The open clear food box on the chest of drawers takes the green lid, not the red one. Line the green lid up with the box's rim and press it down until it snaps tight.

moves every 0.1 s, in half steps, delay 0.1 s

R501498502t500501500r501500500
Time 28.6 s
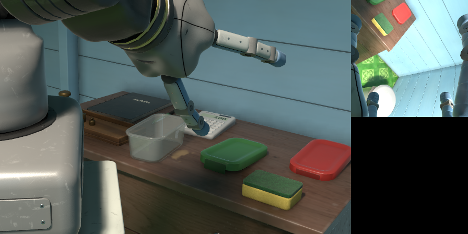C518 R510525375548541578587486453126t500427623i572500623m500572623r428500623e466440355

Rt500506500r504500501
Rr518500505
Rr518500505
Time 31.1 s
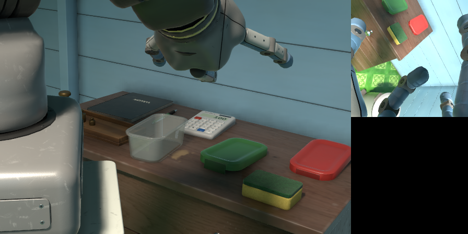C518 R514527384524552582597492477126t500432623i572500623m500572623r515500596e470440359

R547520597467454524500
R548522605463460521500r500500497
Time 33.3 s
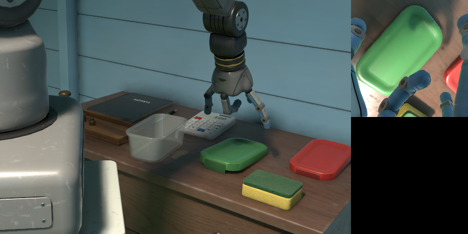C518 R536581494520594528583500444126t500432623i572500623m500572623r516500592e491490431

hold
hold
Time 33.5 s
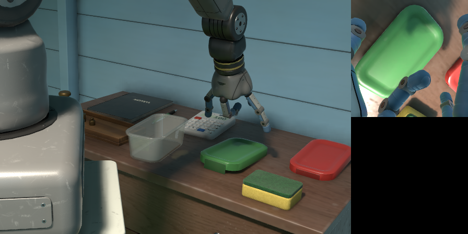C518 R537582494520594529582500443126t500432623i572500623m500572623r516500592e490492431

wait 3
R500496496
hold
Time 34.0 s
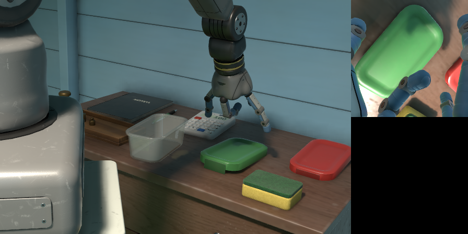C518 R537582494520594529582500443126t500432623i572500623m500572623r516500592e491492431

hold
R501502497
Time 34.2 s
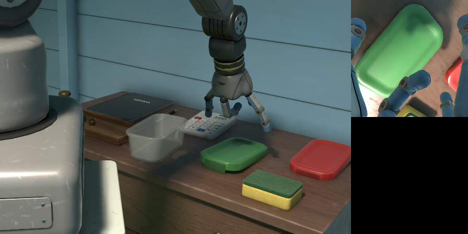C518 R537582494520594529582500443126t500432623i572500623m500572623r516500592e491491431

R501526493
R504550489499502503500
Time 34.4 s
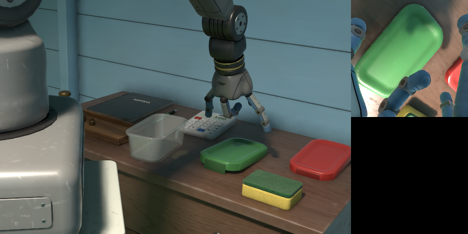C518 R537582494520594529582500443126t500432623i572500623m500572623r516500592e491492431

R505560491
R504560494
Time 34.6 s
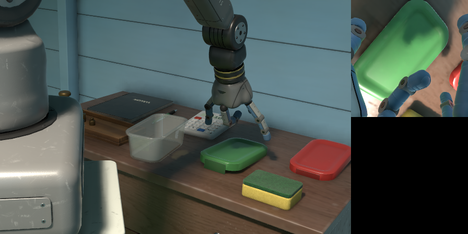C518 R537588493520594528582500442126t500432623i572500623m500572623r516500592e491496431

R501548497502500499500
R499532498
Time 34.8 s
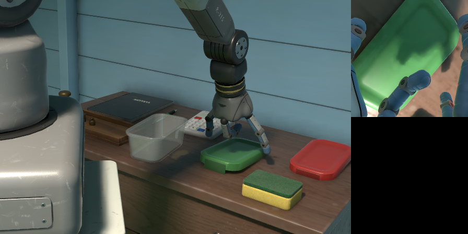C518 R537596492519594528582500442126t500432623i572500623m500572623r516500592e492504432

R499514498502500499500
hold
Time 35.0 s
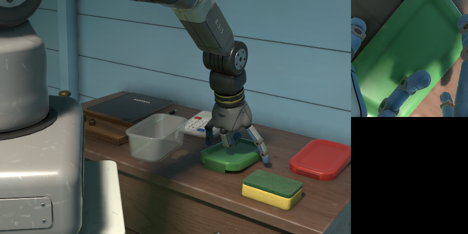C518 R537598492519594528582500442126t500432623i572500623m500572623r516500592e492506432

R501498497
hold
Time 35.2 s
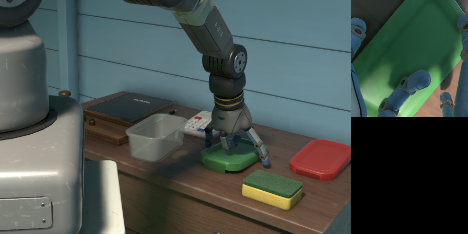C518 R537599492520594529582501442126t500432623i572500623m500572623r516500592e492506432

Rt500508500m500499499
Rt500517501m500490503
Rt500517501m500482505
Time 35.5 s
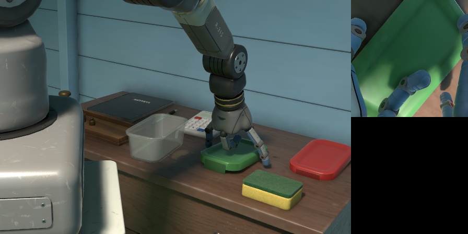C518 R538599492520594529582501442122t500436623i572500623m500571623r516500592e492506432

Rt500514500m500482504
Rm500482503
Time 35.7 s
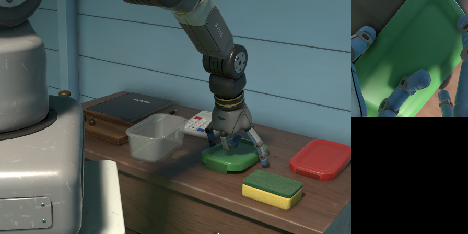C518 R538599492520594529582501442100t500448624i572500623m500562626r516500592e492506432

Rt500505499m500482502
Rt500508498m500482501
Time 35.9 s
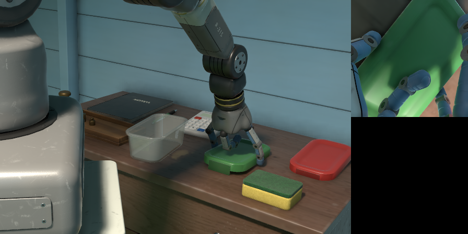C518 R538599492520594529582501442094t500450624i572500623m500558627r516500592e492506432

Rt500512497m500482501
Rt500516497m500482501
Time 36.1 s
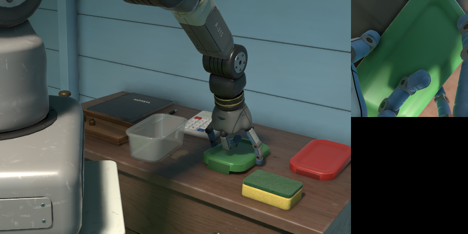C518 R538599492520594529582501442093t500449623i572500623m500555628r516500592e492506432

Rt500520497
Rt500523497
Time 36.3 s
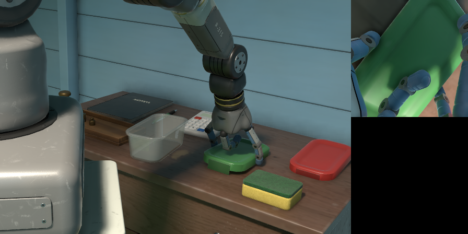C518 R538599492520594529582501442092t500451622i572500623m500556628r516500592e492506432

Rt500524498
hold
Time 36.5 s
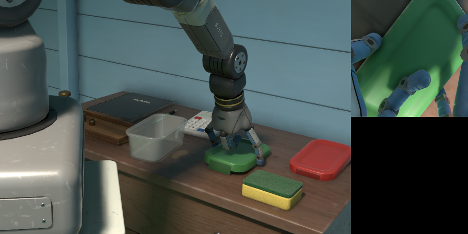C518 R538599492520594529582501442092t500453622i572500623m500558627r516500592e492506432

R499492498
R499468498
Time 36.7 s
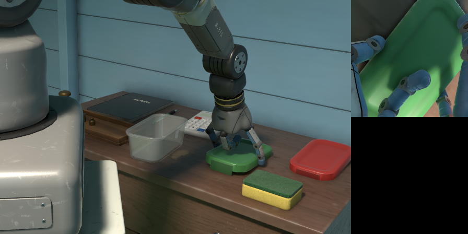C518 R538599492520594529582501442092t500457623i572500623m500562626r516500592e492506432

R497440499501502497500
R488420499498504490500
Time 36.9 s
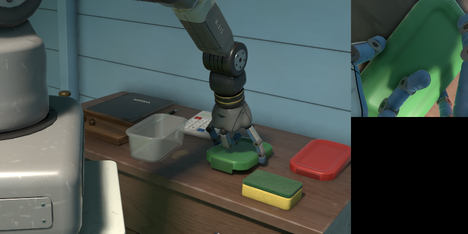C518 R538595492520594529581500442092t500457623i572500623m500562626r516500592e492499432

R474412501496506486500
R450424505497502484500
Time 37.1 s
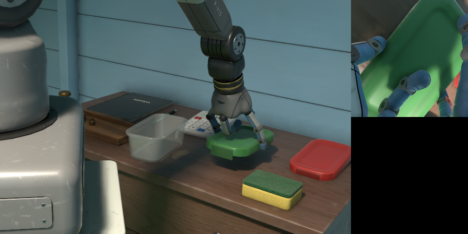C518 R537588492523593528581498441092t500457623i572500623m500562626r516500592e491495432

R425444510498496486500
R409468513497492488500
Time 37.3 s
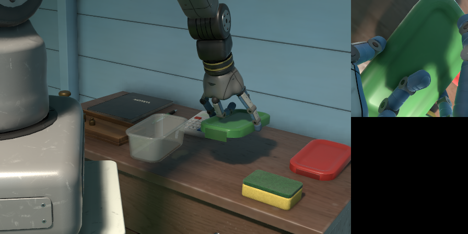C518 R530578494530591527580491441092t500457623i572500623m500563626r516500592e483482433

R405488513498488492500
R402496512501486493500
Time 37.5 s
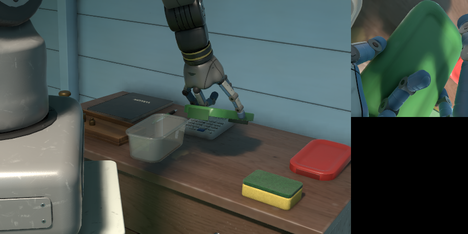C518 R522576495533591527581488443092t500457623i572500623m500563626r516500592e480479434

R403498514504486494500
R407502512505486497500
